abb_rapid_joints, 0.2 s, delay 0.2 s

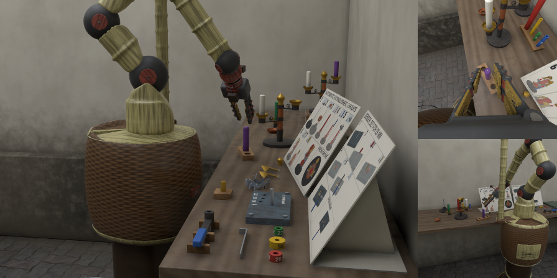R joints -29 -40 65 120 72 38 56, 245 308 161, -4 65 -76, 100 6 0, 33. Torso joints 259. Camera 945 -1457 499, -42 88 -22, 90 43 -1
MoveAbsJ [-29.1,-39.9,64.8,120.4,71.7,38.5,55.8], vmax, fine, tool0;
g_MoveTo 32.6;
Set_torso [258.8];

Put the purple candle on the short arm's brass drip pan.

MoveAbsJ [-32.3,-39.4,72.8,115.9,79.2,35.5,50.4], vmax, fine, tool0;
